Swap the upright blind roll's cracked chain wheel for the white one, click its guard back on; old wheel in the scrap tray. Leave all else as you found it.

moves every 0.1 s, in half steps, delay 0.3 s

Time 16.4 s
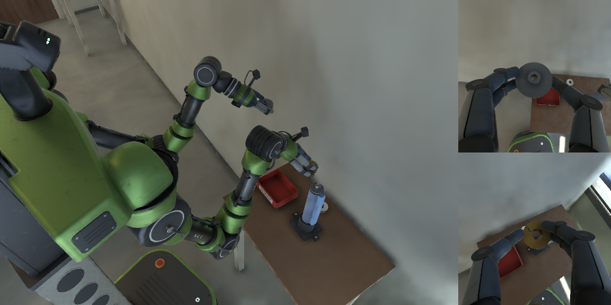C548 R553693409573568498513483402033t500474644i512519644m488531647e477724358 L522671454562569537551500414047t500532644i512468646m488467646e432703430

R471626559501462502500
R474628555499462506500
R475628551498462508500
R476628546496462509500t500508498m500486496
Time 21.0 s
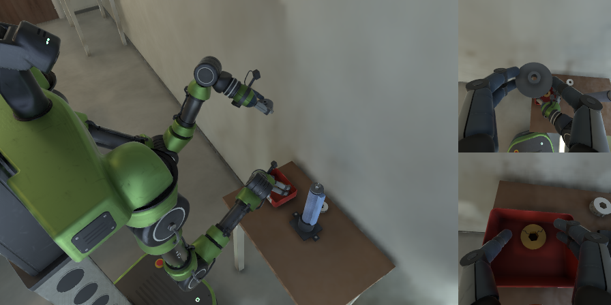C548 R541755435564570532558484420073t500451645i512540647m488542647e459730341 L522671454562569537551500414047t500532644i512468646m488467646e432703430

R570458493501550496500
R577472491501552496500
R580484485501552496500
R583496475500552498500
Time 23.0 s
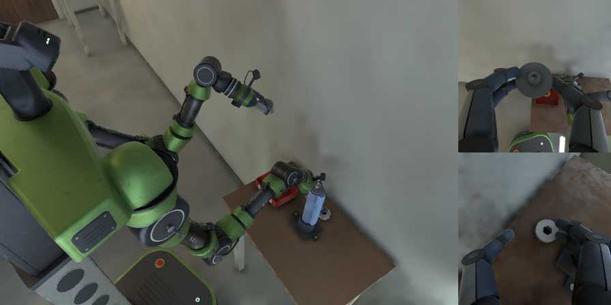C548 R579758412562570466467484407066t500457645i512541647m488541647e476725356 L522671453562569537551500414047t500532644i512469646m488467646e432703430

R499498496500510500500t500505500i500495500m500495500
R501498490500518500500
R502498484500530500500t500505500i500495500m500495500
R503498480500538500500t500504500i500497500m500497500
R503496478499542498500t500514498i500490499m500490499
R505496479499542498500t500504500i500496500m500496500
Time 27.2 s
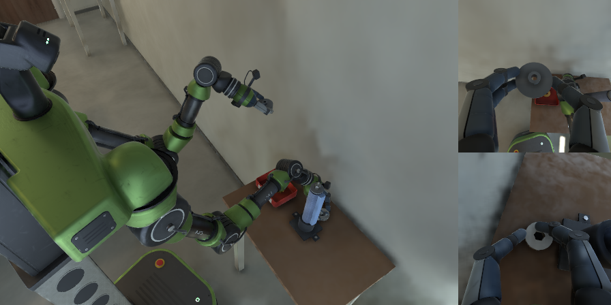C548 R580764404543570443432483428027t500478644i512510642m488534647e482721363 L522671453562569537551500414047t500532644i512469646m488467646e432703430

R500484500t500501500
R501466502
R502436509t500502499i500502500m500492498
R502406515500498500500i500502500
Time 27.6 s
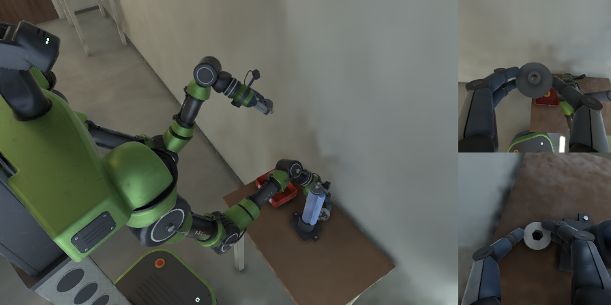C548 R580763405543570443432484428035t500474645i512521646m488531647e482721363 L522671453562569537551500414047t500532644i512469646m488467646e432703430

R498382522501492502500
R498368526505486505500t500505499i500499500m500492498
R493364527506478508500t500507498m500491498
R493360527506474510500t500508498i500497499m500490498
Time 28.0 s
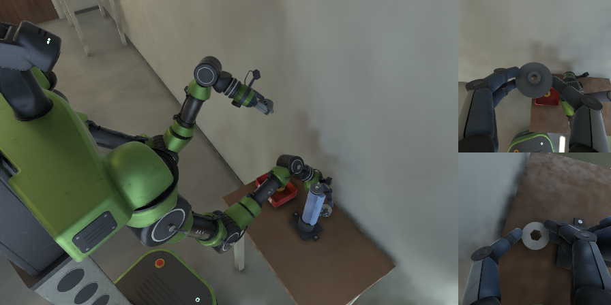C548 R581754406543570444433484428038t500472646i512523646m488529647e483720365 L522671453562569537551500414047t500532644i512469646m488467646e432703430

R492358523506474510500
R492356516506478510500
R492356506t500506499
R493358496501496502500t500507499
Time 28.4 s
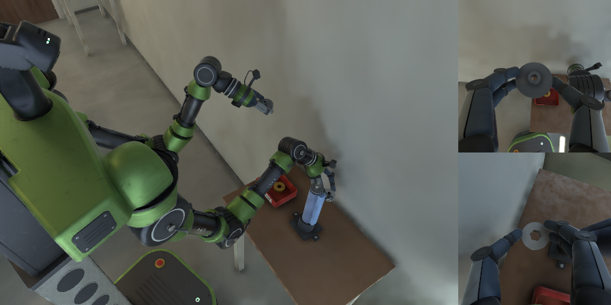C548 R581736410546573450440484422036t500472645i512522646m488529647e485719366 L522671453562569537551500414047t500532644i512469646m488467646e432703430

R490360481499508498500t500508498i500498500m500488497
R486364467495518495500t500506499i500500501m500490498
R471374451494526492500
R456388437492532490500t500506499i500501500
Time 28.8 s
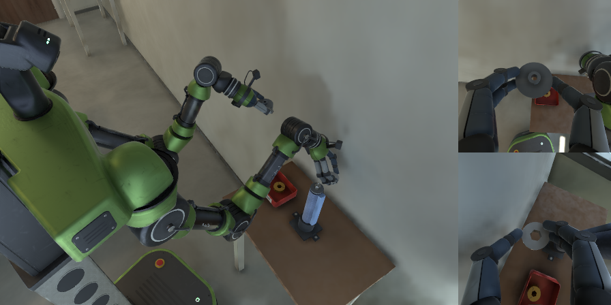C548 R580714412548576456448484416036t500472645i512521645m488529647e491714371 L522671453562569537551500414047t500532644i512469646m488467646e432703430

R433416429492530492500t500507499
R419446428494526492500t500508498i500499499
R419486438495518495500m500489497
R429516453497512497500t500508498m500488497
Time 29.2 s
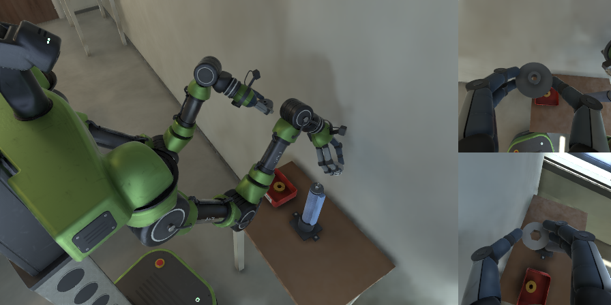C548 R577694405545573449439484422036t500472645i512521646m488529647e495709376 L522671453562569537551500414047t500532644i512469646m488467646e432703430

R452532469i500499500
R471532484t500507498
R485522492t500504499i500502501m500491498
R492512498t500503500i500503501
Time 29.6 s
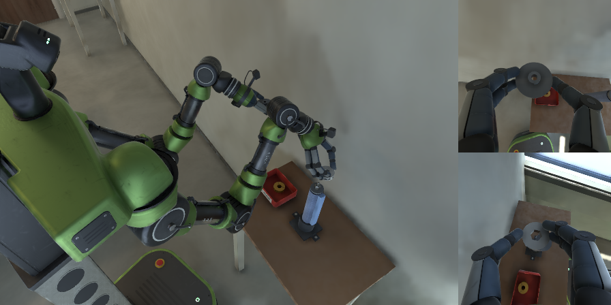C548 R564689395542570442430484430035t500473645i512520645m488530647e489714373 L522671453562569537551500414047t500532644i512469646m488467646e432703430

Ri500503501
hold
Rt500505499m500492499
hold
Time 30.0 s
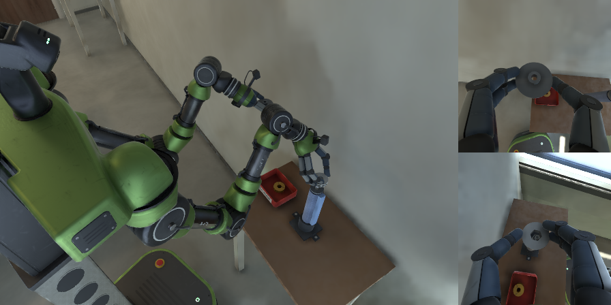C548 R562693393541570442429484431036t500472646i512522646m488529647e487715372 L522671453562569537551500414047t500532644i512469646m488467646e432703430

hold
R493500494500492500500
R490502491500486500500
R490506491500486500500t500504499i500501500m500493498
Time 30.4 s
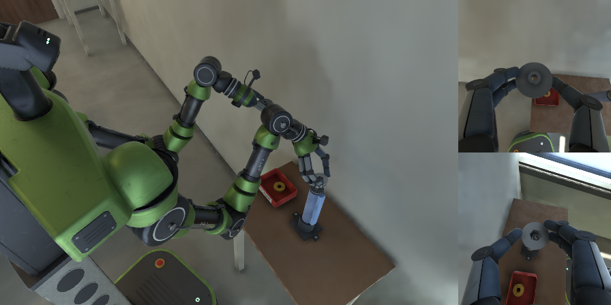C548 R562693393541570441429484431037t500472646i512523646m488529647e487715372 L522671453562569537551500414047t500532644i512469646m488467646e432703430

R491510494500490500500
R495514497
R496518499
R498516500t500506499i500499500m500492499
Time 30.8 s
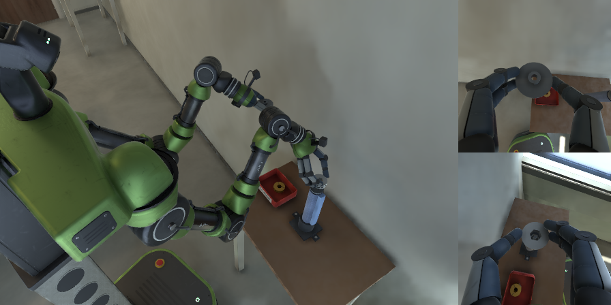C548 R561694393543570444433484428037t500472646i512523646m488529647e486717370 L522671453562569537551500414047t500532644i512469646m488467646e432703430

R498516500
R496516499
R496518499
R496520499m500492498
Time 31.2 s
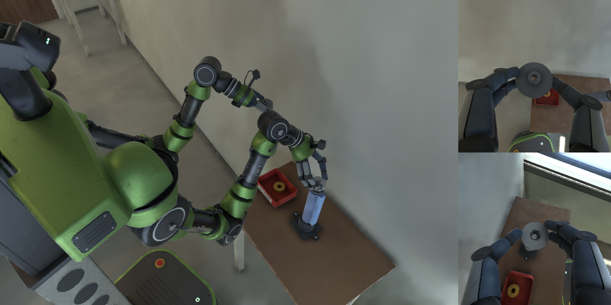C548 R561697392545570444434483426037t500472646i512523646m488529647e484718368 L522671453562569537551500414047t500532644i512469646m488467646e432703430

R496520499
hold
Rt500507498i500499499m500492498
hold
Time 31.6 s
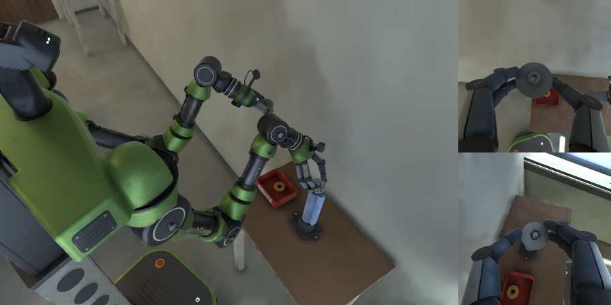C548 R561700392545570444434483426037t500472646i512522646m488529647e483719367 L522671453562569537551500414047t500532644i512469646m488467646e432703430

Rt500508498i500498499m500491498
Rt500510498i500498500m500489498
Rt500512497i500496499m500488497
Rt500509498i500497500m500490498
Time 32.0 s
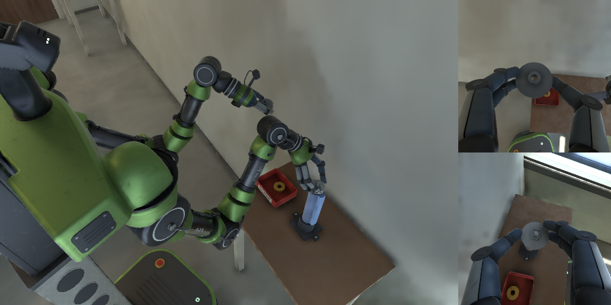C548 R561701392545570445434484426036t500472645i512521645m488529647e482720366 L522671453562569537551500414047t500532644i512469646m488467646e432703430

R496500499t500503500i500501500m500497500
R496498499t500499500i500503500m500501500
Rt500497500i500505500m500502500
Rt500497500i500505501m500503500
R498496500t500496500i500506501m500504500
R498492500t500489500i500516501m500511500
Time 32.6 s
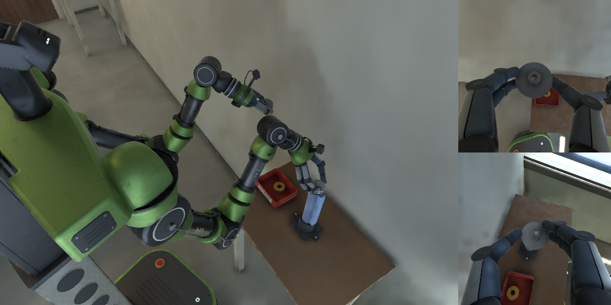C548 R561701393545570445434484426036t500471646i512520645m488530647e482720366 L522671453562569537551500414047t500532644i512469646m488467646e432703430

R498470500t500489500i500516501m500509500
R499444498500498500500
R504420491503490497500
R511410480503478495500t500499500i500503500 L499500496
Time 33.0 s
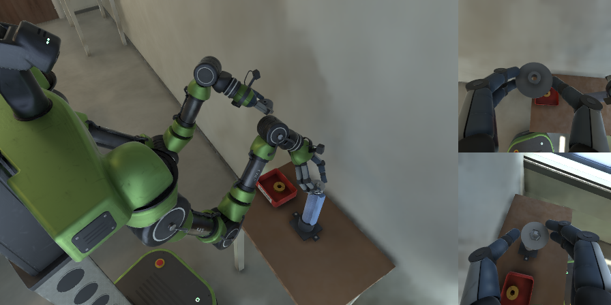C548 R561701392545570444434483426053t500463646i512531646m488537647e483720366 L522671453562569537551500414047t500532644i512469646m488467646e432703430

R519416466506466493500 L510504478
R528428454506458491500 L524508454
R535442445507454489500 L543514426t500468490m500530490
R542452439507452489500 L557518405
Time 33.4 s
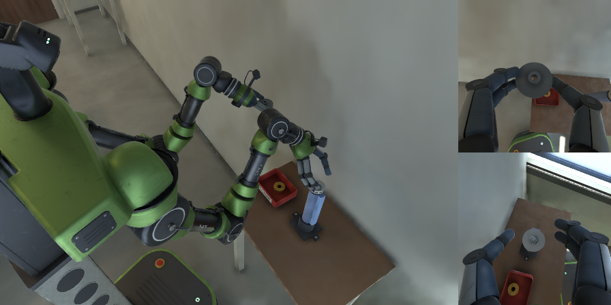C548 R562691392548570447438485423065t500458646i512540647m488540647e487717369 L522671453562569537551500414047t500532644i512469646m488467646e432703430

R545462435507452489500 L565520391502500499500
R548470432507452489500 L568522385
R548476432507450489500 L567522383
R549480430506450491500 L567524383503500497500
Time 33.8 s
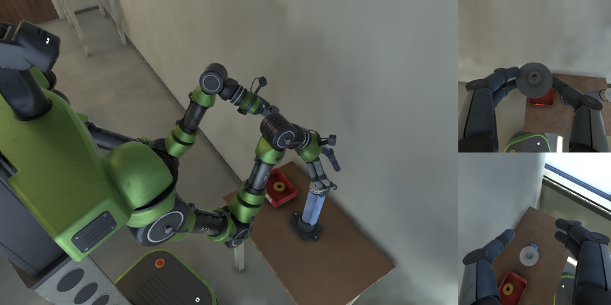C548 R568680383563569465460491409066t500458646i512541647m488541647e494716362 L529674442562570537551500414047t500533645i512469646m488468646e434703422

R548482432506452491500 L567526383
R548486434508454492500 L567530383
R544488439508458492500 L567536383
R540490446506466493500 L566542387500502500500
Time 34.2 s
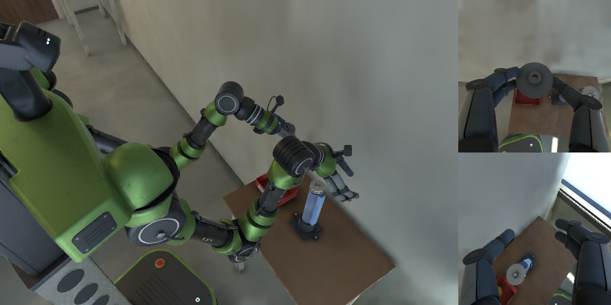C548 R577677373573567486485495401066t500458646i512541647m488541647e499717349 L540677424562569538552501414047t500533645i512469646m488468646e437701411

R532490456503476495500 L562550392
R525492467503486497500 L556556401
R514494479 L546560417
L535560437
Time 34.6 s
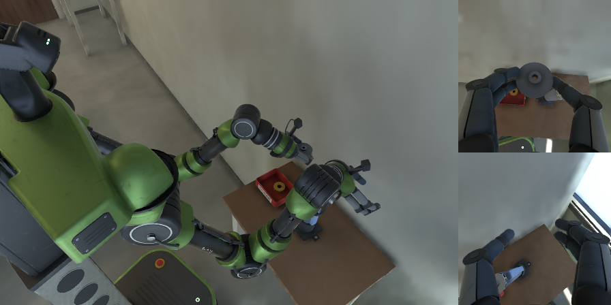C548 R584676365577564503504499400066t500458646i512541647m488541647e502716341 L550682408562568539552501414047t500533645i512469646m488468646e439699404

L520550460
L510538478500500498500
R498498500 L502524490
L499512496
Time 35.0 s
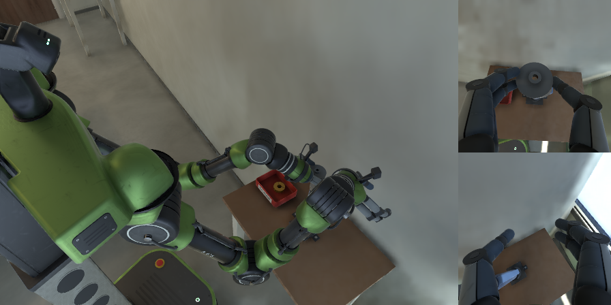C548 R587675361577563508511500401066t500458646i512541647m488541647e504715337 L559693393562569538551502414047t500533645i512469646m488468646e440697397

hold
hold
hold
L496504501
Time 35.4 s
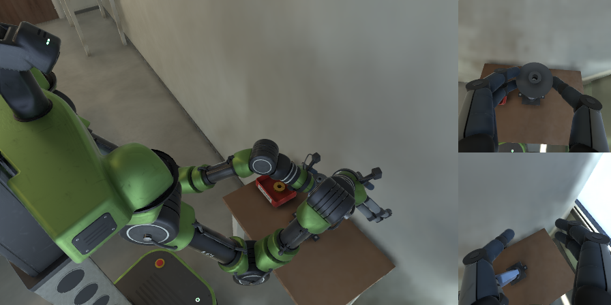C548 R587675361577563508510500401066t500458646i512541647m488541647e504715337 L560697392562568539551501414047t500533645i512469646m488468646e440698396

L496508501
L496512501
L496512501
L498514500
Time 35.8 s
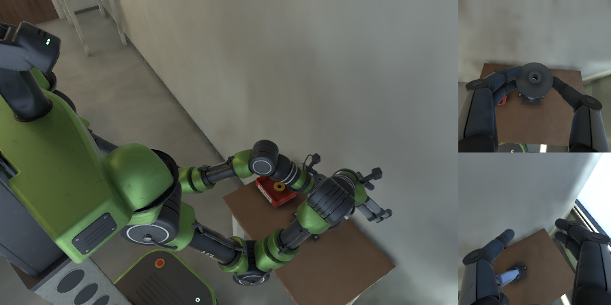C548 R587675361577563508510500401066t500458646i512541647m488541647e504715337 L560698392562568538551501414047t500533645i512469646m488468646e439699396

L498514500
L498510500
hold
hold
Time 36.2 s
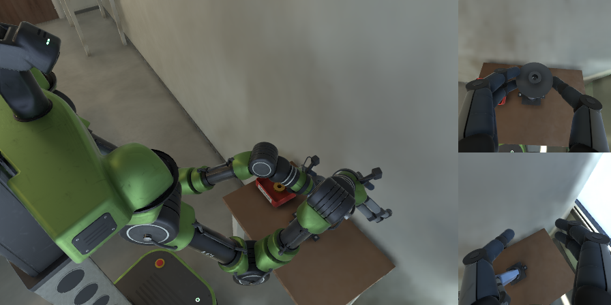C548 R587675361577563508510500401066t500458646i512541647m488541647e504715337 L560700392562568539551502414047t500533645i512469646m488468646e439699397

hold
L496506501
L498512501
L498520501
L500522502
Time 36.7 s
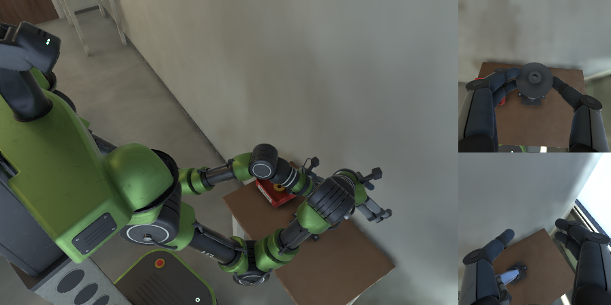C548 R587675361577563508510500401066t500458646i512541647m488541647e504715337 L560701392562568538551501414047t500533645i512469646m488468646e438700397

L500526502
L501530502
L501530502498500501500
Lt500465486i500527492m500527492
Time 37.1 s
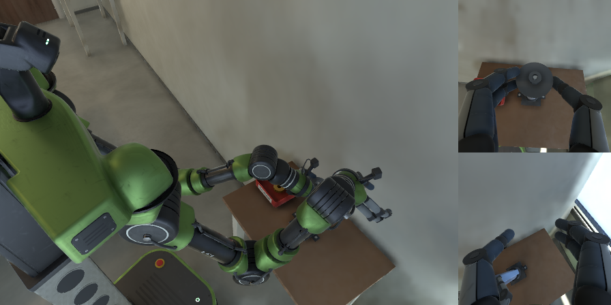C548 R587675360577563508510500401066t500458646i512541647m488541647e504715337 L560702392563567539551501414047t500533645i512469646m488468646e438700397

L500520502
L498512500
L496502499
L496492499
